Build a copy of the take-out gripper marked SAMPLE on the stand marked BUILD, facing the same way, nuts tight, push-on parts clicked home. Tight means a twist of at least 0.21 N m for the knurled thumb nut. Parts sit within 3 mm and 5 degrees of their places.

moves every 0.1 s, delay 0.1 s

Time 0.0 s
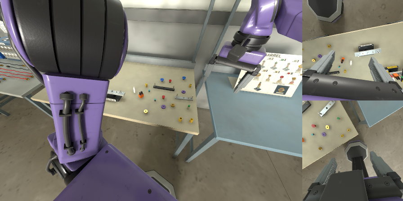C548 R563557320500600500583500444094e583518240 L443567356500600500417500556094e482506282 E534548

hold
R500497500 L500497500
R500491500e500491500 L500491500e500491500
R500482500e500482500 L500482500e500482500
R500473499e500474500 L500473499e500474500
R500468499e498472500 L500468499e499472499
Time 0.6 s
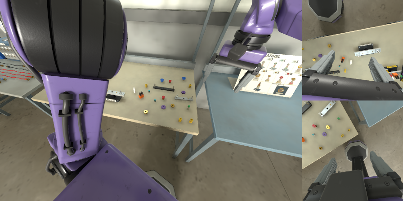C548 R563557320500600500583500444094e582517240 L443567356500600500417500556094e482505281 E534548

R500469499e498473500 L500469499e499473499
R500473500e499474500 L500473500e499474500
R500475501e500475500 L500475500e500475500
R500477501e501475500 L500477501e501475501
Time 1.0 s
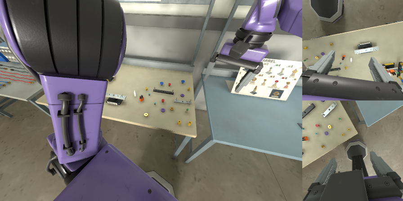C548 R564555320500600500583500444094e582517240 L443566355500600500417500556094e482505281 E534548

R500483500e503478500 L500483500e502478501
hold
hold
hold
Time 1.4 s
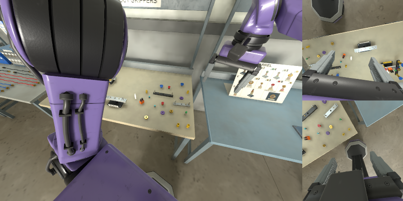C548 R563557320500600500583500444094e583518240 L443568356500600500417500556094e482506282 E534548

hold
hold
hold
Le496498498
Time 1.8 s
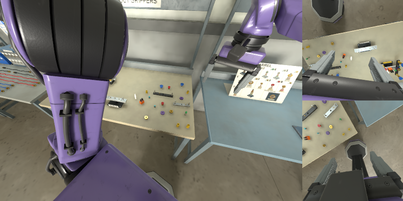C548 R563557320500600500583500444094e583518240 L443567355500600500417500556094e482506282 E534548

Le489494495
Le482492493
R500500500
hold
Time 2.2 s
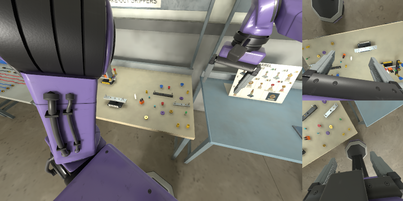C548 R563557320500600500583500444094e583518240 L443567355500600500417500556094e478504280 E534548

hold
hold
B501500501
B510500505
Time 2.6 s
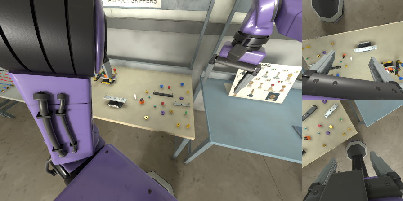C548 R564557320500600500583500444094e583518240 L443567355500600500417500556094e477504280 E534548

B525500514
B539501522
B546501526
B543501524
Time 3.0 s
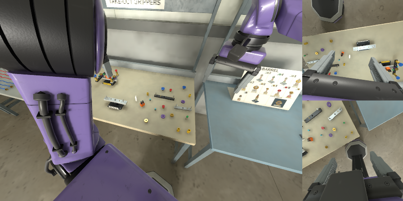C548 R564557320500600500583500444094e583518240 L443567356500600500417500556094e477504280 E534548

B532501518
hold
hold
hold
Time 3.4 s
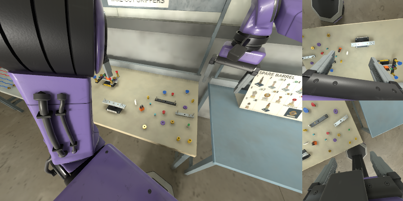C548 R563557320500600499583500444094e582518239 L443568355500600499417500556094e477504278 E534548

hold
hold
hold
hold
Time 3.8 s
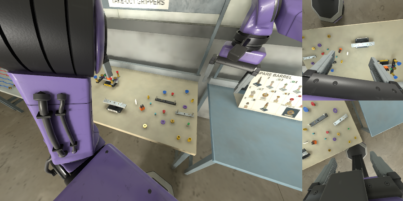C548 R563557320500600500583500444094e582518239 L443567355500600500417500556094e477504279 E534548

hold
hold
hold
hold
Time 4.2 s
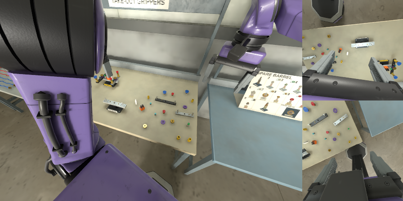C548 R564557320500600500583500444094e583518240 L443567356500600500417500556094e478504280 E534548

hold
hold
L500500499
L502502501499502501500
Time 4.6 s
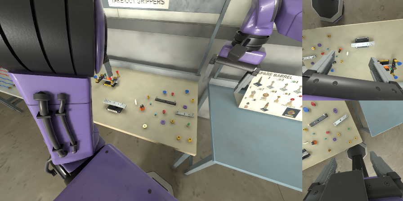C548 R564557320500600500583500444094e583518240 L443567355500600500417500556094e477504279 E534548

L507507504496505503500
L512513509493509506500e501503513
L519519513491513508500e501504518
L524524516489518510500e501506523
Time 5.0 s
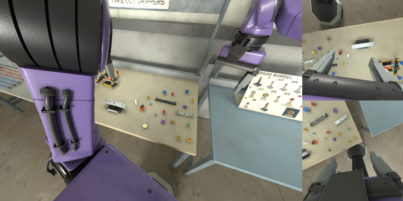C548 R564557320500600500583500444094e583518240 L446571358494600493423500564094e478505283 E534548

L531531518487522511500e503510528
L538536520486526512500e504513533
L546542522486529512500e505516536
L553546522486532511500e505519538
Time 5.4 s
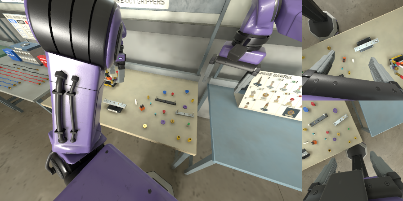C548 R564557320500600500583500444094e583518240 L459583365477595481445503583094e479509294 E534548

L560550520487534508500e504523540
L567551518488535505500e503526540
L572551516490535502500e501529540
L576548513493533498500e500531539
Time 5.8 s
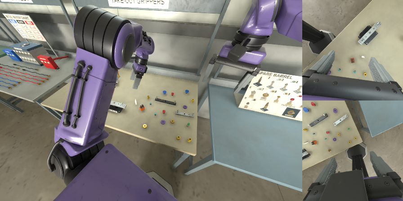C548 R564557320500600500583500444094e583518240 L481600372460589480482514597094e480518309 E534548

L579544511495531494500e498533537
L579538509497528490500e497534534
L576530509499524487500e495535532
L570522510501519484500e493534529
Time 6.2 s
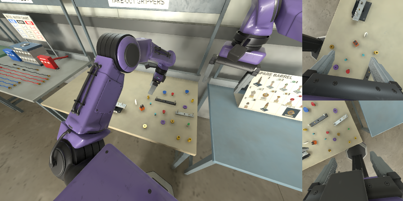C548 R564557320500600500583500444094e583518240 L508614375462592489518519596094e480531321 E534548

L561514513502514483500e491533526
L552508517503510483500e490532522
L541503520503505483500e489531520
L531500523503502484500e488528517
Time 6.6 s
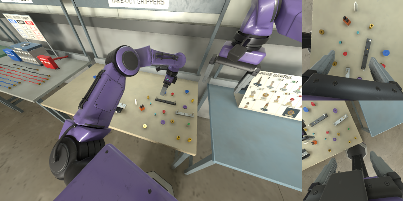C548 R564557320500600500583500444094e583518240 L527618381480598495534512593094e478542330 E534548

L521498524503499486500e488525514
L513498524504498488500e489521512
L507498521503497490500e490517509
L503498518502496492500e491514507
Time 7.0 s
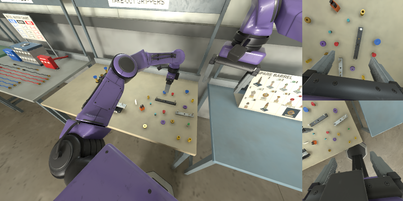C548 R564557320500600500583500444094e583518240 L533617389494600498534503594094e474551334 E534548

L501498514502497494500e494510506
L500499509
L500500504501499498500
hold
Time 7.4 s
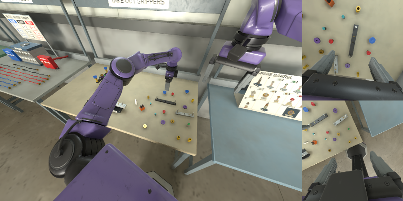C548 R564557320500600500583500444094e583518240 L533617393500600500531500595094e473553335 E534548

hold
hold
L500505500500500500460
L500512500500500500460
L500526499500500500460
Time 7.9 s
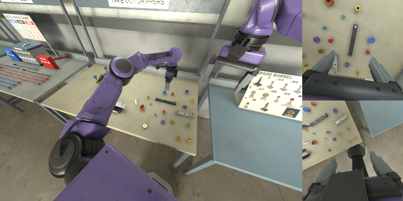C548 R564557320500600500583500444094e583518240 L533618393500600500531500595070e472554335 E534548

L501537499
L501549499
L501554500
L500555500
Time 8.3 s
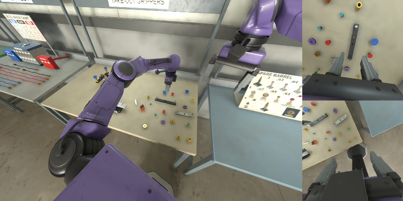C548 R564557320500600500583500444094e583518240 L533631393500600500531500595046e474560336 E534548

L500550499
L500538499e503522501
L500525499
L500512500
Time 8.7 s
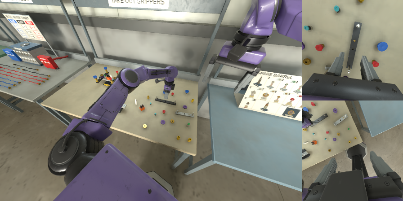C548 R564557320500600500583500444094e583518240 L533647392500600500531500595046e476568337 E534548

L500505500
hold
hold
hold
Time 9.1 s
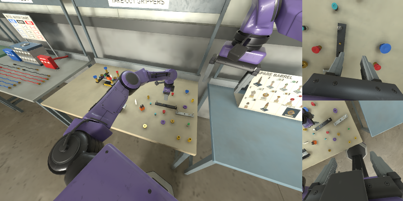C548 R564557320500600500583500444094e583518240 L533650393500600500531500595046e476569337 E534548

L499493500
L495488499
L482488494500499500500
L466495487500498500500
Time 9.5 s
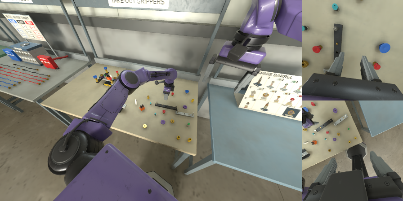C548 R564557320500600500583500444094e582518240 L532647392500600500531500595046e473566337 E534548

L455503482500497500500
L452509480499497500500
L461510484e460490501
L473508489e471497500
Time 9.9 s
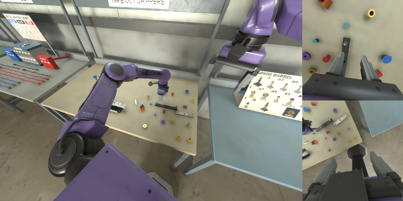C548 R564557320500600500583500444094e583518240 L518648387500600501528499596046e456558339 E534548

L486505494
L494502497500499501500
hold
hold
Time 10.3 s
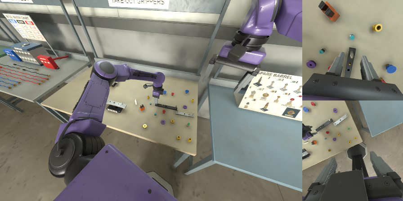C548 R564557320500600500583500444094e583518240 L513650384500600500527500596046e452558339 E534548

hold
R503503495500503500500 L505500498
R508506490500506500500 L511501496
R516512480500512500500 L524500493
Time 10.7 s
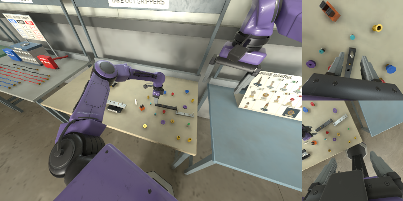C548 R565558319500600500581500442094e585518238 L514650384500600500526500596046e454558339 E534548

R523517471500516500500 L534500490
R529522463500521500500 L541499488
R532524460500523500500 L542500487
R532525458500524500500 L534500489
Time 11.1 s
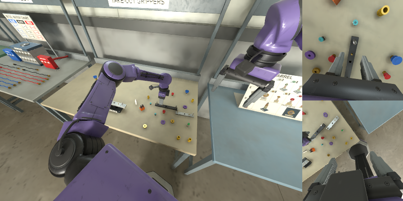C548 R573565308500600500566500425094e596518227 L526650381499600500526500596046e464559338 E534548

R531525459500524500500 L523500492
R531524459500524500500 L512499497
R531525459499524500500
R531525459499524500500e521511457 L501500500
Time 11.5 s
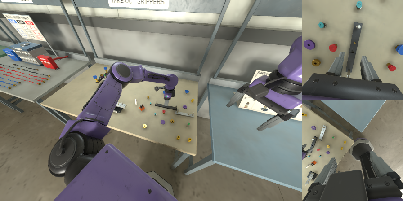C548 R585574293500600501541501409094e607521212 L533650379500600500526500596046e469560338 E534548

R532525459499524500500
R532525459499524500500
R532525458499524500500
R532525458499524500500
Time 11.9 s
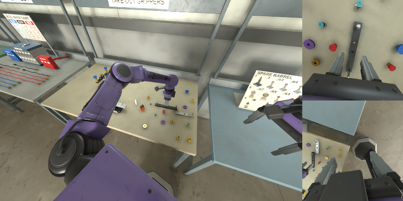C548 R596583279500600501513501401094e613527197 L533650379500600500526500596046e469560338 E534548

R532525459499524500500e516531457
R532525459499524500500e518542458
R533525459499524499500e519553460
R533525459499524499500e515558460
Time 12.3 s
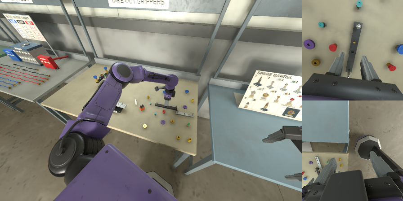C548 R607592265499600501484501401094e620541182 L533650379500600500527500596046e469560338 E534548

R533525459499524499500e509561462
R533525459499524500500e502560462
R533525458499524500500e496561464
R533525458499524499500e492561468
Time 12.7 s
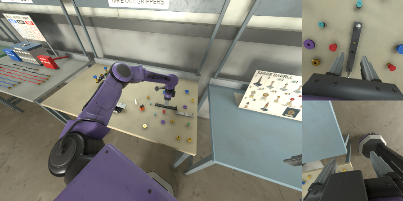C548 R618600251499600501457501410094e621563168 L533650379500600500527500596046e469560338 E534548

R532525458499524499500e486559471
R531524460498524499500
R530523462498522500500
R524518470498517500500
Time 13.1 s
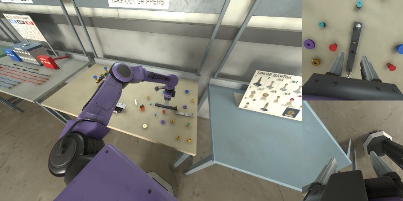C548 R629609237500600501433501426094e616582158 L533650379500600500526500596046e469560338 E534548

R517513479499512500500
R509506488
R504502495499503499500
hold
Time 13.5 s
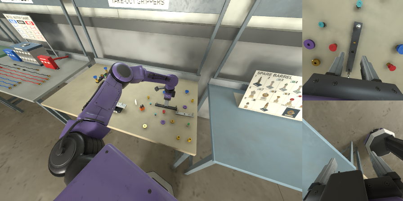C548 R633612232500600501426500433094e613587155 L533650379500600500526500596046e469560338 E534548

R501500500
hold
hold
hold
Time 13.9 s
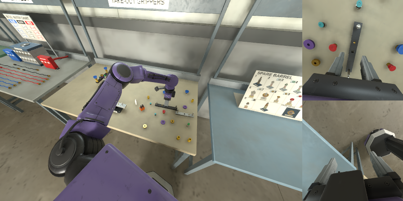C548 R633612232500600500426500433094e613587155 L533650379500600500526500596046e469560338 E534548

L500504500
L500510500e501508501
L500520500e501514501
L500526500
L500527500
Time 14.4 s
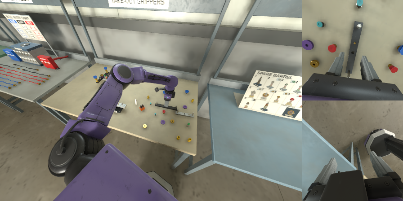C548 R634612232500600500426500433094e613586155 L533654379500600500526500596046e470563338 E534548

L500523500
L500517500
L500512501
hold
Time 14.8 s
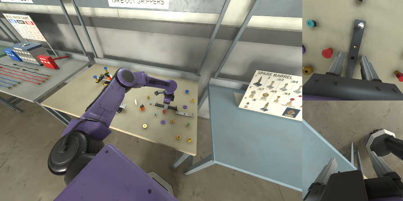C548 R634612232500600500426500433094e613586155 L533662379500600500526500596046e472567338 E534548

hold
hold
L500500499500500500460
L500500499500500500460
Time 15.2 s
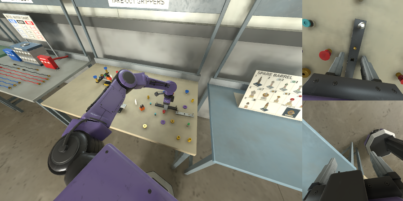C548 R634612232500600500426500433094e613586155 L533663379500600500526500596045e472568338 E534548

L500500500500500500469
hold
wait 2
L499494500
L497486500500499500500
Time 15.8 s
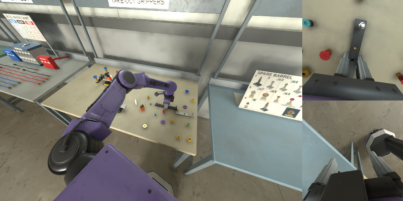C548 R634612231500600500426500433094e613586155 L533663379500600500527500596024e472568338 E534548

L488473501500496500500
L476465501500491500500
L461463502500486500500
L449468502499482500500e450473500
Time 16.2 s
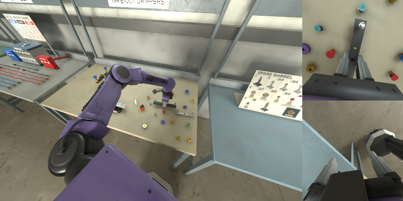C548 R633612231500600500426500433094e613586155 L526653379500600501518499598024e463559338 E534548

L441474502499480500500
L438478502499478500500
L438481502500478500500
L437483502499477501500
